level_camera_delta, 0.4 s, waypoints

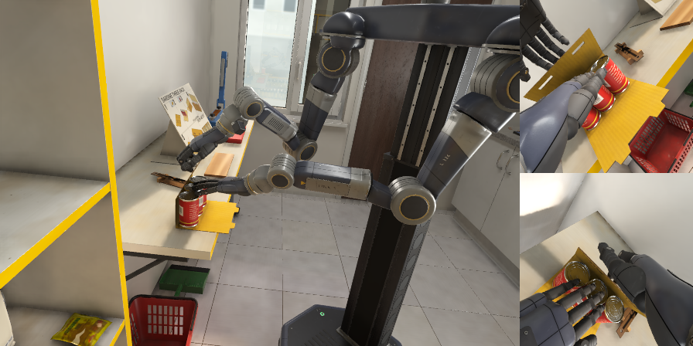R -129 372 836, -1 100 5, -99 0 -12, 0, tips 64 96 79, 23 81 105, 5 84 111, -13 79 106, -32 69 91. L -59 464 810, -25 96 13, 84 28 -46, 31, tips 55 -104 74, 27 -144 97, 4 -156 98, -18 -146 96, -39 -120 89. Camera 1348, 3 39 92, 100 -9 0

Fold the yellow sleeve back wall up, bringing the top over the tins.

R506501499500500500500i500499500m500500500r500500500l500500500 L502504500500500497498t500500500i500500500m500504505r499499497l500499498
